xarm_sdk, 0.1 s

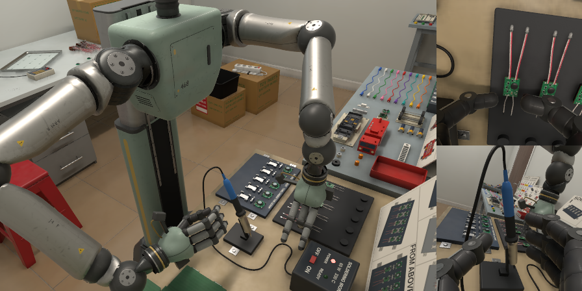R 363 -265 122, 26 96 10, 87 -27 42, 38, tips 0 -29 145, 23 27 146, 0 27 146, -23 27 147. L 538 -70 27, 0 -2 -100, -2 100 -2, 23, tips 0 21 128, 23 -103 129, 0 -19 130, -23 -102 129. Base. Camera 698 -694 711, -48 67 -57, 83 56 -4
right.set_servo_cartesian([362.6, -265.4, 122.2, 76.4, -64.7, 177.4])
right.set_gripper_position(257)
right.move_thumb(0.0, -28.9, 144.7)
right.move_index(23.0, 26.8, 146.4)
right.move_middle(0.0, 26.9, 146.5)
right.move_ring(-23.0, 27.1, 146.7)
left.set_servo_cartesian([537.6, -70.0, 27.5, -178.6, 0.2, -178.6])
left.set_gripper_position(154)
left.move_thumb(0.0, 21.2, 128.4)
left.move_index(23.0, -102.9, 128.8)
left.move_middle(0.0, -19.4, 130.5)
left.move_ring(-23.0, -102.3, 129.5)
base.move(0.0, 0.0, 0.0)

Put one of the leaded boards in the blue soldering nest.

right.set_servo_cartesian([363.0, -265.3, 122.1, 76.5, -64.7, 177.4])
right.set_gripper_position(258)
right.move_thumb(0.0, -28.8, 144.7)
right.move_index(23.0, 27.5, 146.8)
right.move_middle(0.0, 26.5, 146.8)
left.set_servo_cartesian([538.1, -69.7, 14.5, -178.6, 0.1, -180.6])
left.move_thumb(0.0, 21.5, 128.5)
left.move_index(23.0, -102.8, 128.8)
left.move_middle(0.0, -19.5, 130.4)
left.move_ring(-23.0, -102.2, 129.6)
base.move(0.1, 0.0, 0.0)
